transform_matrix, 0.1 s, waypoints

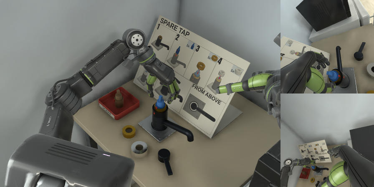R 457 65 492, -17 82 -55, 97 5 -22, 96, tips 15 -12 123, 21 106 124, 4 106 125, -13 107 122, -28 104 102. L 509 415 151, -5 -4 -100, -60 80 0, 50, tips 15 -15 124, 24 -80 125, 6 -80 125, -10 -41 59, -22 -40 54. Base. Camera -17 -296 983, 39 62 -68, 84 -54 -1
right matrix: 0.152 0.974 -0.170 0.457 0.569 0.054 0.820 0.065 0.808 -0.222 -0.546 0.492; gripper: 0.096; thumb: 0.015 -0.012 0.123; index: 0.021 0.106 0.124; middle: 0.004 0.106 0.125; ring: -0.013 0.107 0.122; little: -0.028 0.104 0.102
left matrix: -0.799 -0.599 -0.050 0.509 -0.598 0.801 -0.036 0.415 0.062 0.001 -0.998 0.151; gripper: 0.050; thumb: 0.015 -0.015 0.124; index: 0.024 -0.080 0.125; middle: 0.006 -0.080 0.125; ring: -0.010 -0.041 0.059; little: -0.022 -0.040 0.054
base: 0.000 0.000 0.000

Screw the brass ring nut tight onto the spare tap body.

right matrix: 0.151 0.974 -0.169 0.456 0.568 0.054 0.821 0.065 0.809 -0.220 -0.545 0.492
left matrix: -0.732 -0.680 -0.047 0.508 -0.679 0.733 -0.043 0.415 0.063 0.000 -0.998 0.161; gripper: 0.062; thumb: 0.015 -0.008 0.124; index: 0.024 -0.085 0.126; middle: 0.006 -0.085 0.125; ring: -0.010 -0.041 0.062; little: -0.022 -0.040 0.056
base: 0.000 0.000 0.001
